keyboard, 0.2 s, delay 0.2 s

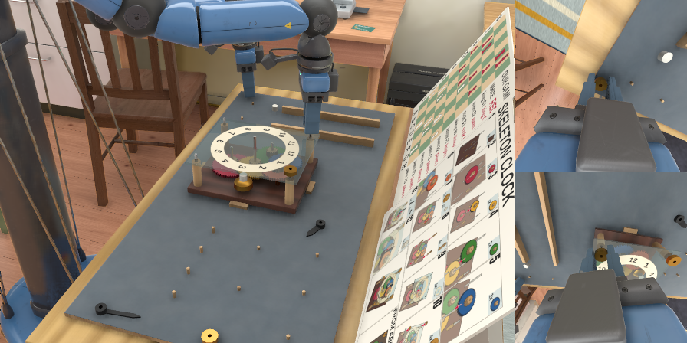R 108 568 1013, 0 100 0, 3 0 -100, 24. L -23 662 1364, 9 100 0, 3 0 -100, 24. Base. Camera 685, 0 56 83, 100 0 0

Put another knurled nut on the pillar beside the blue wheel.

R> f7 s1 x24 L> x24
